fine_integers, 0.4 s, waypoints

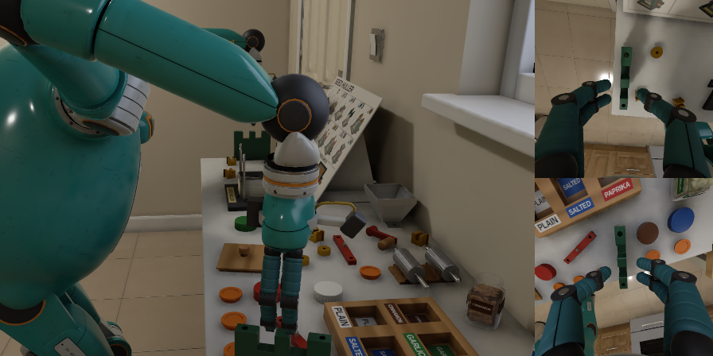R 162 -652 952, -1 1 -100, -62 -79 0, 35, tips 0 -27 145, 12 25 147, -12 25 147. L 595 319 955, 0 1 -100, -30 -95 -1, 35, tips 0 27 146, 12 -26 147, -12 -26 147. Base. Camera -103 -1102 1284, 45 84 -32, 89 -46 2
16236,-65246,95203,-29659,10201,210,3495,0,-2668,14528,1152,2534,14658,-1152,2540,14660,59535,31927,95473,-30996,4775,24,3547,0,2698,14582,1152,-2568,14684,-1152,-2552,14672,0,0,0

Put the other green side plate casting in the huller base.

16440,-64889,91248,-29685,10208,74,3357,0,-2482,14531,1152,2349,14662,-1151,2356,14664,59521,31920,95462,-30995,4775,28,3573,0,2733,14608,1152,-2532,14690,-1151,-2588,14680,-2,-2,0
